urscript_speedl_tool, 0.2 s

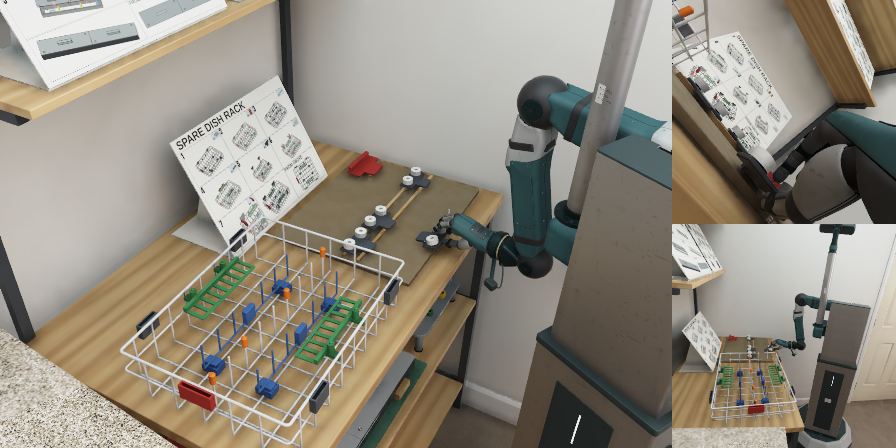R 247 965 1291, -50 63 60, -57 -76 32, 6, tips 15 31 125, 16 61 126, 6 44 74. Base. Camera 998, 0 58 81, 100 0 0

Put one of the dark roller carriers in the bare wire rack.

speedl(in_tool([-0.003, 0.004, -0.004, -0.06, -0.01, 0.01]), a=5)
rq_move(243)
set_thumb([0.001, 0.007, -0.005])
set_index([0.000, 0.000, 0.000])
set_middle([0.000, 0.000, 0.000])
set_base([0.000, 0.000, 0.00])
